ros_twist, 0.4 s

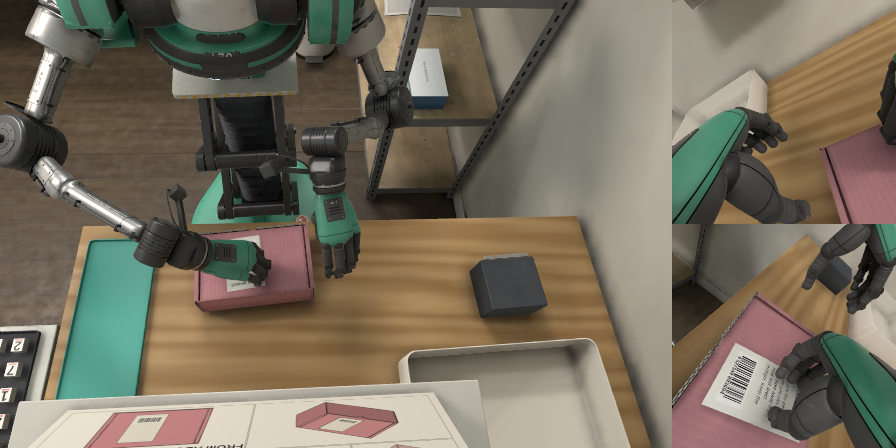R 468 7 870, -3 1 -100, -1 100 2, 33, tips 11 24 124, 21 70 125, 3 73 126, -13 70 122, -28 73 109. L 473 170 923, 17 -5 -98, -97 -18 -16, 72, tips 15 -4 125, 21 -90 126, 4 -91 125, -12 -91 122, -27 -90 109. Base. Camera 775 121 1696, -42 9 -90, 10 99 5

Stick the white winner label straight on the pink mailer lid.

right_twist: {linear: {x: -0.078, y: -0.004, z: -0.004}, angular: {x: 0.00, y: 0.00, z: 0.00}}
right_gripper: {position: 0.035}
right_thumb: {thumb_x: 0.003, thumb_y: -0.002, thumb_z: 0.000}
right_index: {index_x: 0.000, index_y: 0.000, index_z: 0.000}
right_middle: {middle_x: 0.002, middle_y: -0.003, middle_z: -0.001}
right_ring: {ring_x: 0.000, ring_y: 0.000, ring_z: 0.000}
right_little: {little_x: 0.000, little_y: 0.000, little_z: 0.000}
left_twist: {linear: {x: 0.075, y: 0.123, z: 0.019}, angular: {x: 0.14, y: 0.37, z: -0.32}}
left_gripper: {position: 0.073}
left_thumb: {thumb_x: 0.000, thumb_y: 0.000, thumb_z: 0.000}
left_index: {index_x: 0.000, index_y: 0.000, index_z: 0.000}
left_middle: {middle_x: 0.000, middle_y: 0.000, middle_z: 0.000}
left_ring: {ring_x: 0.000, ring_y: 0.000, ring_z: 0.000}
left_little: {little_x: -0.002, little_y: -0.003, little_z: 0.000}
cmd_vel: {linear: {x: 0.000, y: 0.000}, angular: {z: 0.000}}
